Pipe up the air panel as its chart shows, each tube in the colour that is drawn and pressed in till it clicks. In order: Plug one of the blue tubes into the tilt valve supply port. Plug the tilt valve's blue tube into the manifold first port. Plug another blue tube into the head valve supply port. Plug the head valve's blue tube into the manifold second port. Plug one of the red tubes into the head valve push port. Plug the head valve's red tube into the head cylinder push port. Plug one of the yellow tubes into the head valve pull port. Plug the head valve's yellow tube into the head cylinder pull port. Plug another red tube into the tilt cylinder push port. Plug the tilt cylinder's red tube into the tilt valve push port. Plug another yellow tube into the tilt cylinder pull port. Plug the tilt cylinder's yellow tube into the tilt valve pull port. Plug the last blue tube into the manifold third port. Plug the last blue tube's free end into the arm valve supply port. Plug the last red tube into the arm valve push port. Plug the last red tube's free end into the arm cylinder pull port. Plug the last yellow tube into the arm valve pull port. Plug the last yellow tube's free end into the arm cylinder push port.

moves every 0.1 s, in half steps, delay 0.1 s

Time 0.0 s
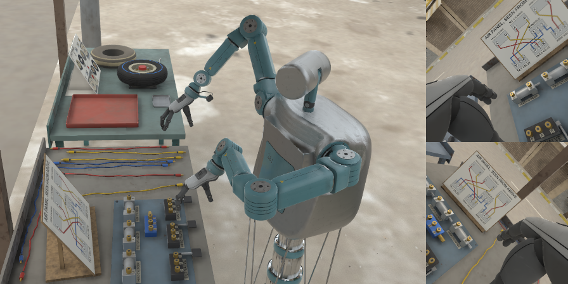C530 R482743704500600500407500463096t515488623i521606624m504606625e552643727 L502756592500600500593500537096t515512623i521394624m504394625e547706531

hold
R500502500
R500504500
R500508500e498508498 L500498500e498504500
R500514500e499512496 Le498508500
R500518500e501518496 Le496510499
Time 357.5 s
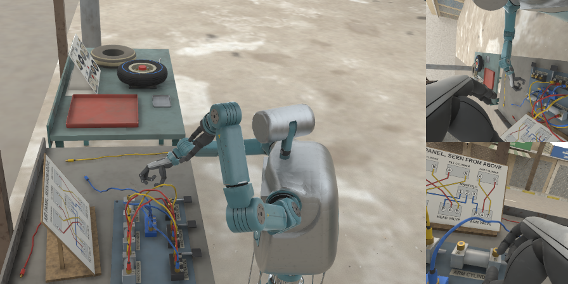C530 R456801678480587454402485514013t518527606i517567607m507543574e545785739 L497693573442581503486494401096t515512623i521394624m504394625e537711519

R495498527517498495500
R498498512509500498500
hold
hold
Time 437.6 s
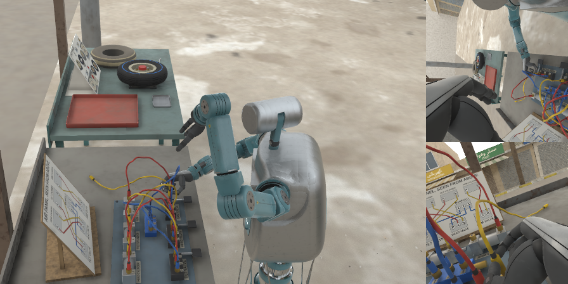C530 R475811678470544415405492530002t517534606i518558607m506545563e564797762 L490693587442581502488494401096t515512623i521394624m504394625e531711533

R500502500
hold
hold
hold
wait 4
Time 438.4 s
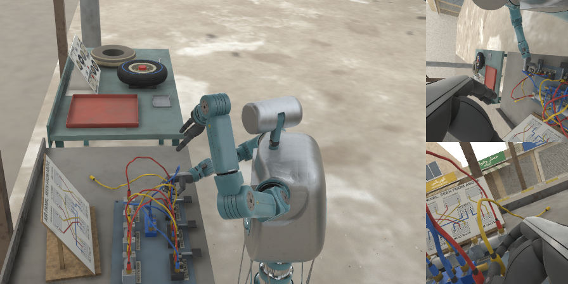C530 R475811678468541414405489530002t517534606i518558607m506545563e567800761 L490693587442581502488494401096t515512623i521394624m504394625e531711533

hold
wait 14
R500500500498500498500
R500502498497500493500
R500504498497500493500
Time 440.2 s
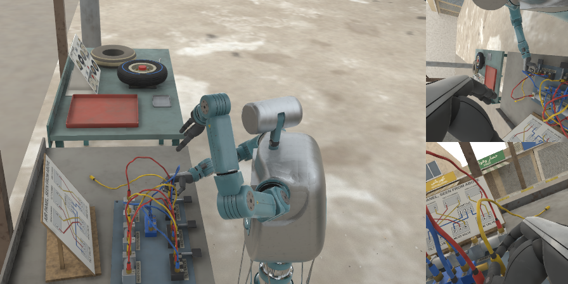C530 R475811678468541414405490530002t517534606i518558607m506545563e567800761 L490693587442581502488494401096t515512623i521394624m504394625e531711533

R500506500
R500506500t500508497i502491495
R500508500
hold
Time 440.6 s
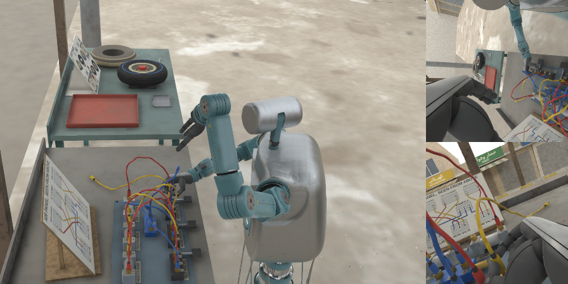C530 R476812678469540414405493530002t517534606i518558607m506545563e567800761 L490693587442581502488494401096t515512623i521394624m504394625e531711533

hold
R500504500500500498500t501510495i502490494
Rt501512494i502488493
R500506502500500500500t501514493i502486491
R502510502502500502500t501516492i502485490
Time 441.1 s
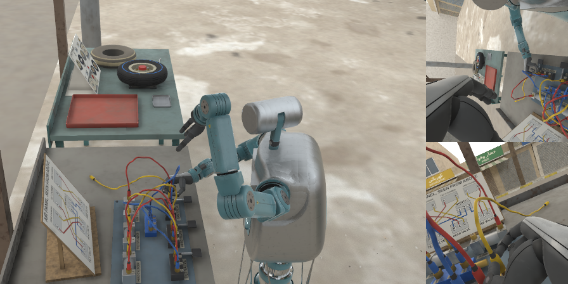C530 R476813678470541414405493530002t518535606i520558607m506545563e567800761 L490693587442581502488494401096t515512623i521394624m504394625e531711533

R502514502501500504500t502518490i503483489
R502518502501500504500
R502520502503500507500
R504522501505500507500t501517490
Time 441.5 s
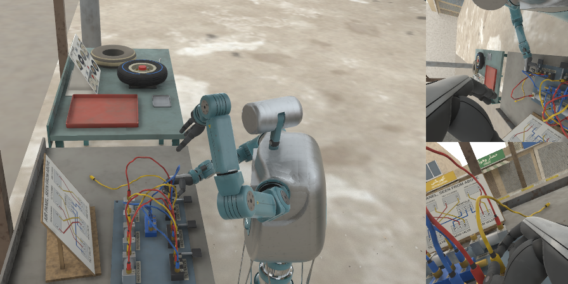C530 R476814678469540414405490530001t518535606i519558608m506545563e568801760 L490693586442581502488494401096t515512623i521394624m504394625e531711533

R504524501503500505500
R504526501502502502500
R504528501
R504524501
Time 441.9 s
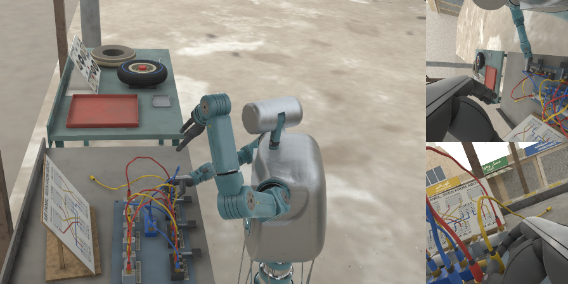C530 R476815678467540415406484530001t520536606i518558608m506545563e570803759 L490693586441581502488494401096t515512623i521394624m504394625e531711533

hold
hold
R500510500t500514492i503485491
R498500500t499506497i501493497
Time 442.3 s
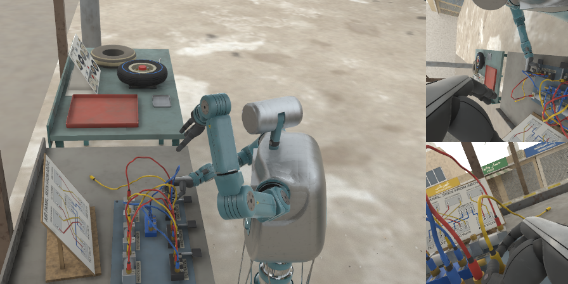C530 R476816678466539415406484530001t520536606i518559608m506545563e570804758 L490693586442581502488494401096t515512623i521394624m504394625e531711533

R498500500500500498500t500499500i500500501
R501498504t500499500i500501500
R506488520502500498500t500498501i500502500
R511474539504500499500t500498501i500502499e504452544
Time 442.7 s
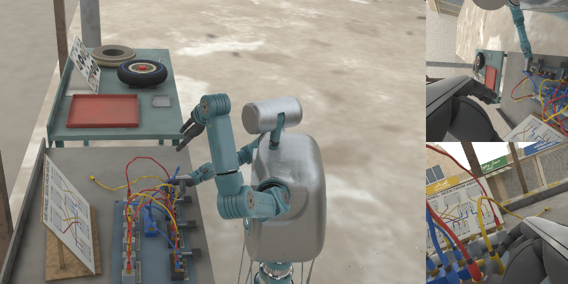C530 R476815679467541415406485530003t520534606i518560609m506545563e570803759 L490693586442581502488494401096t515512623i521394624m504394625e531711533

R510458555517498495500t500496501i500505499m500500501e492416564
R505452556529496489500t498494500i499507500m500499505
R496452544538496485500i499505500m500499506
R490460529542496484500t498497500m500500506
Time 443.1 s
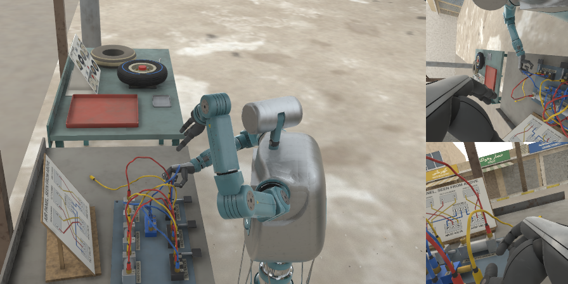C530 R477807690470555422405486526011t519529607i518566608m506544566e568787770 L490693587441581502488494401096t515512623i521394624m504394625e531711533

R488464522543496486500m500500506
R487466524543494486500t499499500m500500505
R490468522541494488500
R490470520535494488500m500500502
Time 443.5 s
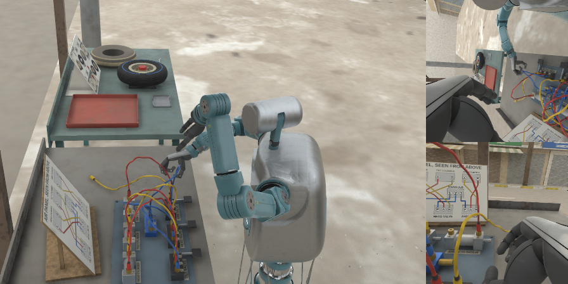C530 R475800696479579442403488519013t518527607i517567608m506544573e559774774 L490693587441581502488494401096t515512623i521394624m504394625e531711533

R492476519529496489500
R495480517524498492500
R496488509515498497500
hold
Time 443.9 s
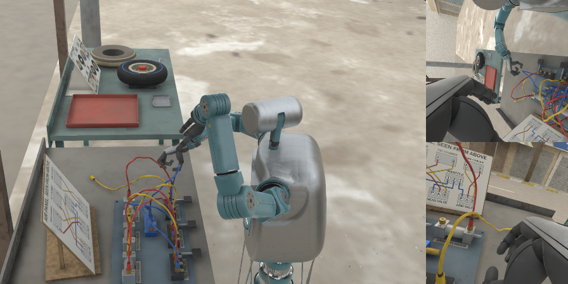C530 R474796700486590459401491515013t518527607i517567608m506544574e552769773 L490693587442581502488494401096t515512623i521394624m504394625e531711533

hold
B500499501
B502493508
B506483520
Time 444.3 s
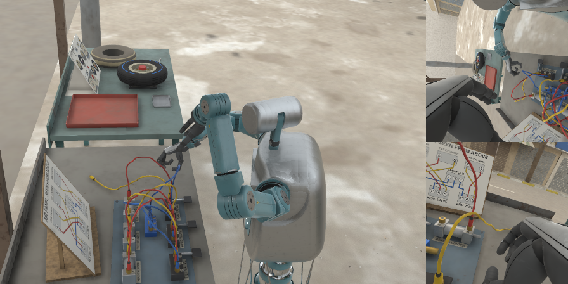C530 R473796700486590460401491514013t518527607i517567608m506544574e551768773 L490693586442581502488494401096t515512623i521394624m504394625e531711533

R499502504 B510471535
B514460548
B517452558
B520446564
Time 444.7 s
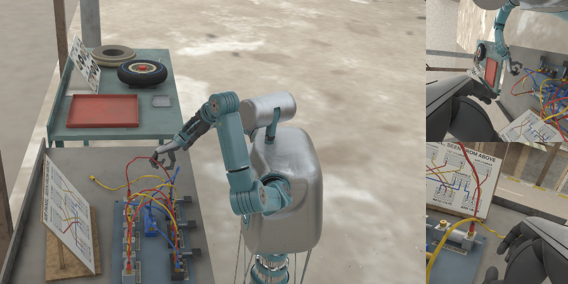C530 R464796700491590458400491502013t518527607i517567608m506544574e535768780 L494693589442581495500494400096t515512623i521394624m504394625e540711539

B521443568
B522443569
B521445567
R500500498 B519450562
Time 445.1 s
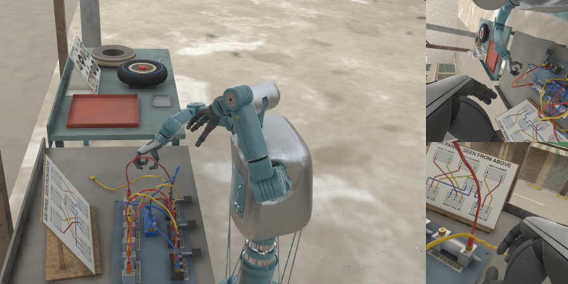C530 R447796698500590457402491481013t518527607i517567608m506544574e501768790 L500693596444581482521494403096t515512623i521394624m504394625e555711556

B516457553
B512466541
B508477528
B504488515
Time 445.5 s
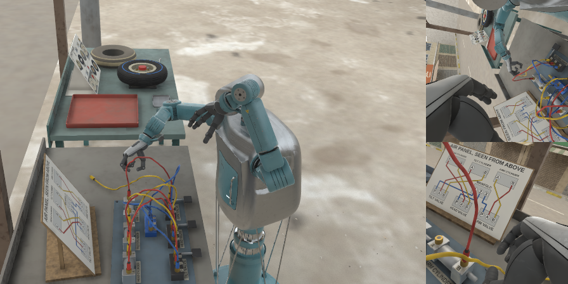C530 R436796693507590458406491466013t518527607i517567608m506544574e472768793 L503693601448581474536494407096t515512623i521394624m504394625e565711571

hold
hold
hold
hold
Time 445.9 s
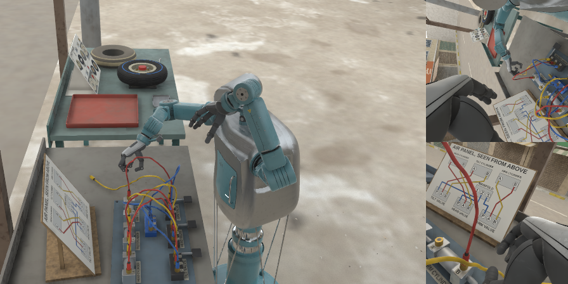C530 R435796692507590458407491465013t518527607i517567608m506544574e468768793 L504693600448581473537494408096t515512623i521394624m504394625e566711573

hold
hold
R498500502502500500500
R486504511509498504500
R471508521521494508500
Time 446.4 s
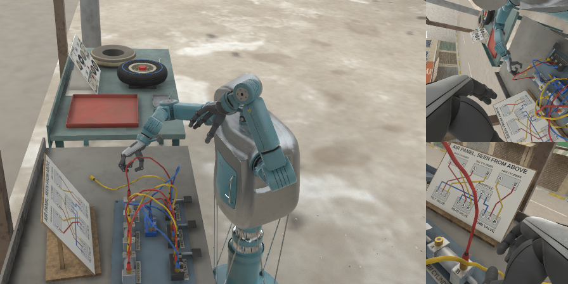C530 R435796693507591458407491465013t518527607i517567608m506544574e468768793 L504693600448581473537494407096t515512623i521394624m504394625e566711573

R455512532532492512500
R445516540540490516500
R439518543544490517500
R437520543543488519500
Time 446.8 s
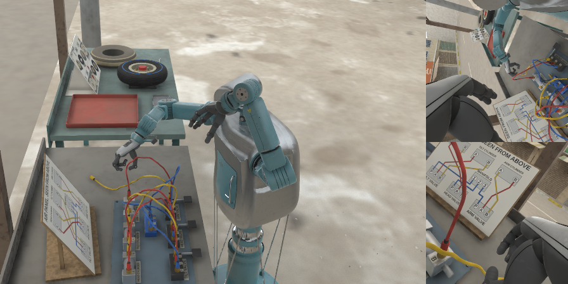C530 R426799700501598479410492458013t518527607i517567608m506544574e466766791 L504693600448581473537494408096t515512623i521394624m504394625e566711573

R435522542543488521500
R435524542543486521500
R435526540542486523500
R434530538542484523500
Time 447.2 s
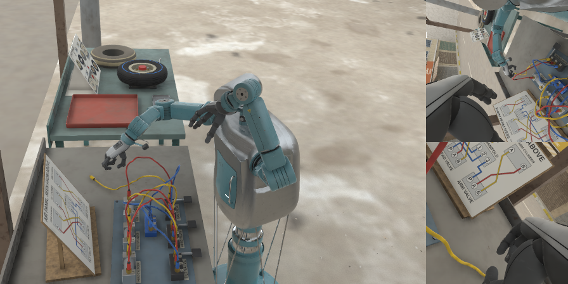C530 R411803710488599510415495447013t518527607i517567608m506544574e463765787 L504693600448581473537494408096t515512623i521394624m504394625e566711573

R434538534539484522500
R436546534536484523500e494506487
R445554532529486520500
R455556530522488514500
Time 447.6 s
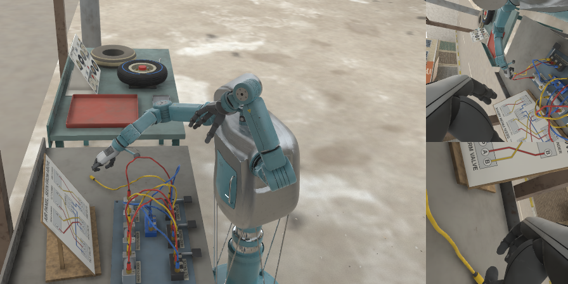C530 R397811719470589535423499437013t518527607i517567608m506544574e461766783 L504693600448581473537494408096t515512623i521394624m504394625e566711573

R471552523514492511500
R483542515507496507500
R493524507
R497508504
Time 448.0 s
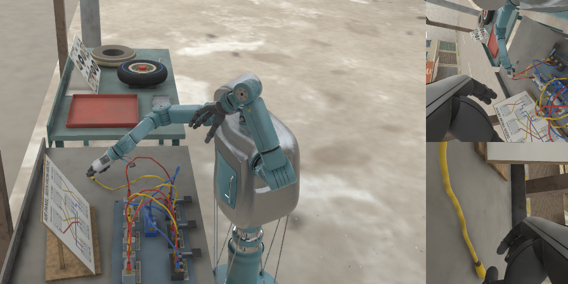C530 R389821724460581543427500432013t518527607i517567608m506544574e462770782 L504693601448581473537494407096t515512623i521394624m504394625e566711573

R500500500500500500500
hold
R500502500
R495510503
R490520508
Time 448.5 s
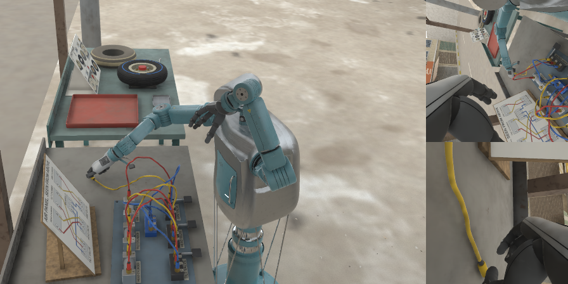C530 R389823725460581543427500432013t518527607i517567608m506544574e462770782 L504693600448581473537494407096t515512623i521394624m504394625e566711573

R488528512500498500500
R487530514
R489526512
R492522511
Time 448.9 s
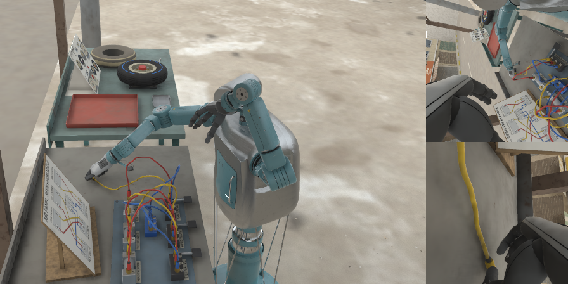C530 R386828727460581543427500431013t518527607i517567608m506544574e462772782 L504693600448581473537494407096t515512623i521394624m504394625e566711573

R492518509
R495514507
hold
hold
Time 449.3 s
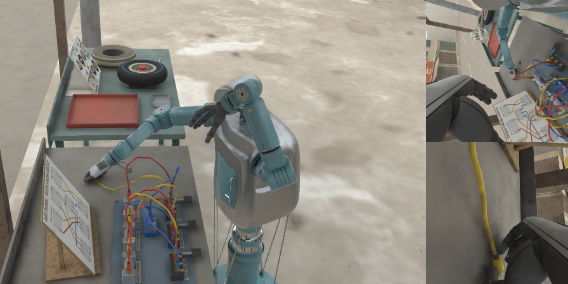C530 R385831728459581542427500431013t517527606i517567607m506544574e463773782 L504693600448581473537494407096t515512623i521394624m504394625e566711573

Rt501502501i500498501
Rt501505501i501496501
hold
Ri501495500
R499510504i500495500
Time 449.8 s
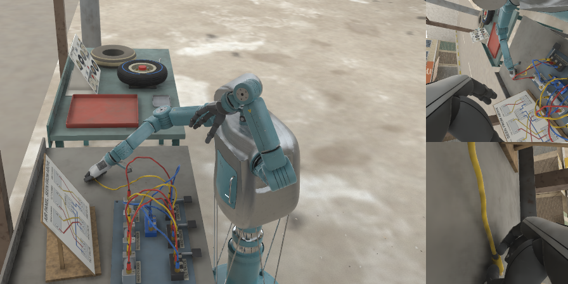C530 R384831728459581542427499431008t517531606i518564607m506544574e463773782 L504693600448581473537494407096t515512623i521394624m504394625e566711573

hold
Rt500502500i500496501
Rt501502500i501496501
hold
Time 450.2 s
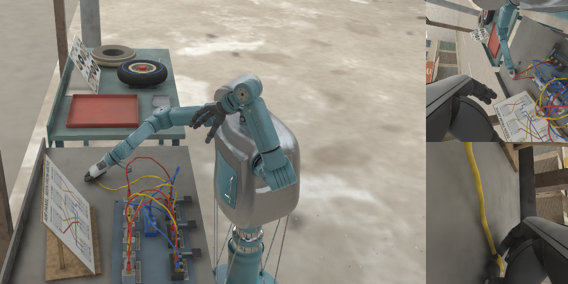C530 R384831728459581542427499431004t517533606i518560607m506544574e463773782 L504693600448581473537494408096t515512623i521394624m504394625e566711573

Rt501504498i501496498m500500499
Rt502511494i502490494m500500497
Rt502516491i503485491
Rt502515492m500500497
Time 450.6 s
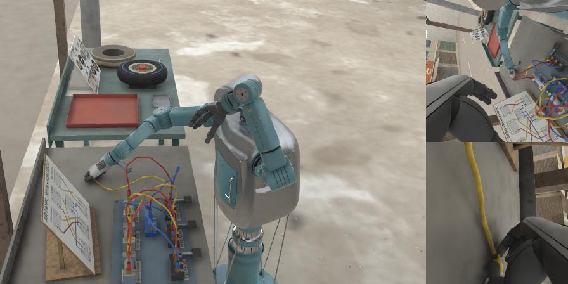C530 R384831729459581542427499431002t517534606i519559607m506544573e463773782 L504693600448581473537494407096t515512623i521394624m504394625e566711573

Rt502516491i503484491m500500497
Rm500500497
Rm500500497
hold
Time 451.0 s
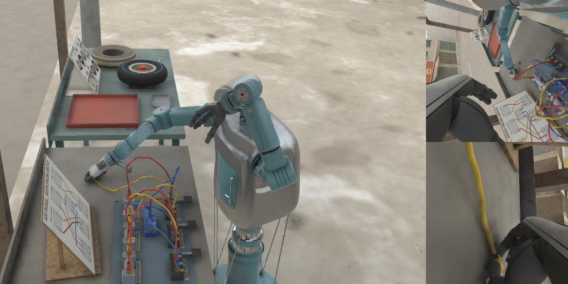C530 R384831729459581542427499431002t517534606i518559607m506544569e463773782 L504693600448581473537494407096t515512623i521394624m504394625e566711573

R502504502m500500497
R504484501497500495500
R505456495492498490500m500500497
R507422485485496483500t502515492i503485492e493456513
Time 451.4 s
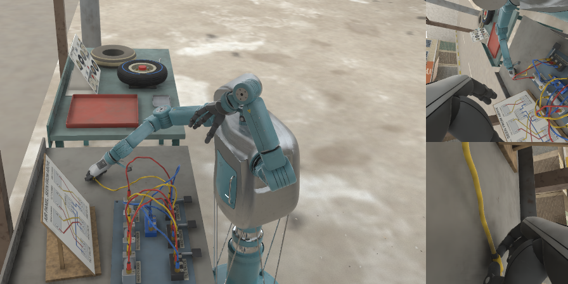C530 R385829729461583541428500431002t517534606i518559607m506544565e463773782 L504693600448581473537494407096t515512623i521394624m504394625e566711573

R515408476480494478500t501510494i502489494m500501498e492452511
R518408471477494473500t501508496i502492496m500501498e494456509
R521416467475492471500t501510495i502490494e492460500
R521422465475492471500t501511494i502489493e491466494
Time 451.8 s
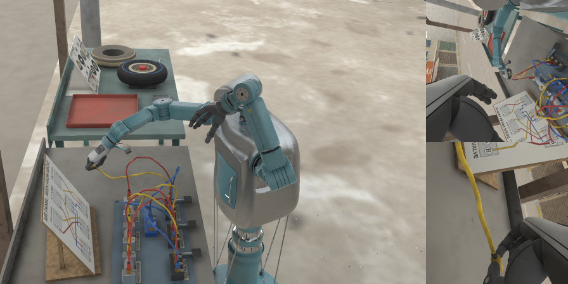C530 R388811723474593526431501428002t518534606i519558608m506545562e461764785 L504693600448581473537494408096t515512623i521394624m504394625e566711573

R523426464475492473500t501513493i502487492e492476490
R524432460475492471500t501512493
R523436456475490471500t501508496i501492495
R522440447476490469500t502506497i497494496
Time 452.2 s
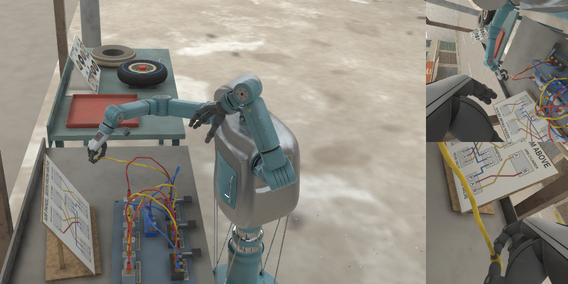C530 R394796714494600508436502423001t516535605i524557608m506545562e460758783 L504693601448581473537494407096t515512623i521394624m504394625e566711573

R524442441477490469500
R525446436479490470500
R526450430479490470500
R527454424479488470500
